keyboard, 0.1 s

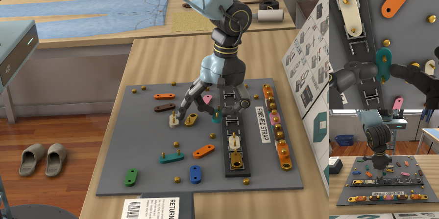R 82 686 1252, -14 99 4, -97 -15 21, 18, tips 0 -23 158, 30 94 176, 0 19 160, -30 95 177. Camera 1512, -4 47 88, 100 9 0

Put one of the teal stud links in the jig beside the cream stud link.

> d10 f6 s2 q2 x15
